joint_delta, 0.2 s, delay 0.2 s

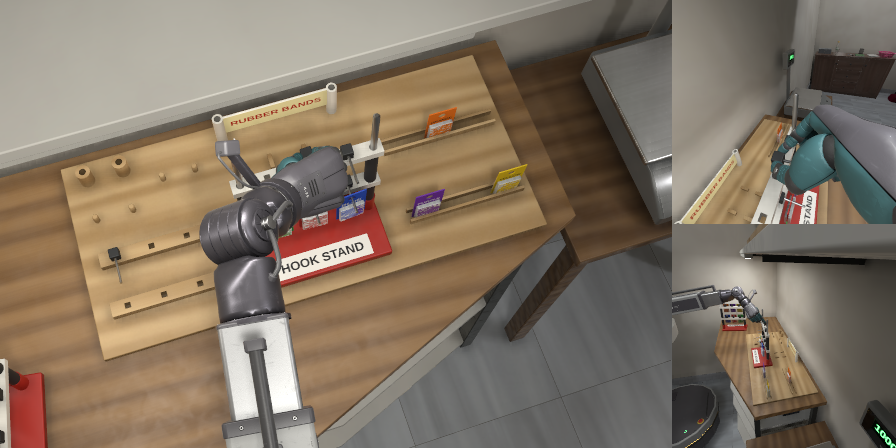R joints 13 101 81 -39 -64 101, 710 -250 279, 61 -9 -79, -9 -99 4, 0, tips 15 36 121, 16 62 122, 7 33 70, -8 28 64, -17 31 56. Torso joints 636. Camera 230 -79 1324, 33 -15 -93, -39 -92 1

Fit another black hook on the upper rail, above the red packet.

R494492500483492527501t501512496i502488497m500500500r500500499l500500501
